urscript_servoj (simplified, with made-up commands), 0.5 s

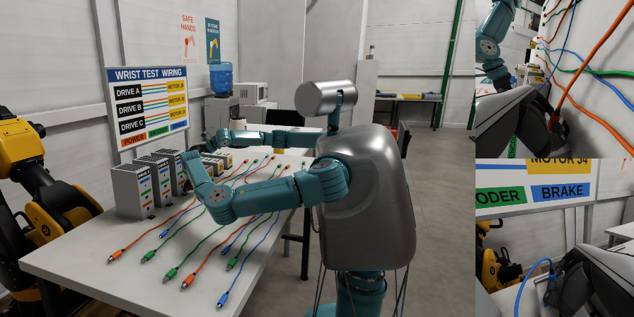R joints 99 21 -76 65 39 -53 110, 816 -110 89, 47 56 -68, 77 -64 0, 3, tips 18 33 107, 19 57 108, 6 46 63. L joints 88 21 -61 73 75 -58 -59, 708 49 26, 54 -1 -84, 2 100 0, 5, tips 18 -33 106, 18 -60 108, 6 -46 63. Torso joints 142. Base. Camera 34 1042 530, 39 -87 -30, -92 -40 -2
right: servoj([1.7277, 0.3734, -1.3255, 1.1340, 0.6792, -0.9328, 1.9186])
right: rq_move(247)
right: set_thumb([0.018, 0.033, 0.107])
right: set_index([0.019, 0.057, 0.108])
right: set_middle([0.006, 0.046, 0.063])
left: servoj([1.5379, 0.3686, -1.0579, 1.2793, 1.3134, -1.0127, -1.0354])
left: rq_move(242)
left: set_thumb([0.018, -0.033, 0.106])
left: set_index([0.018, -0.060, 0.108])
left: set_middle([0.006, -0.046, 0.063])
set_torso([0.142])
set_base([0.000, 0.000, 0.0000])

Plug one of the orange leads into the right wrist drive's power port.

right: servoj([1.7256, 0.3719, -1.3271, 1.1319, 0.6789, -0.9323, 1.9186])
right: rq_move(255)
right: set_thumb([0.020, 0.051, 0.096])
right: set_index([0.022, 0.039, 0.096])
left: servoj([1.5457, 0.3496, -1.0546, 1.2363, 1.3231, -1.0118, -1.0625])
left: rq_move(255)
left: set_thumb([0.018, -0.040, 0.103])
left: set_index([0.020, -0.050, 0.103])
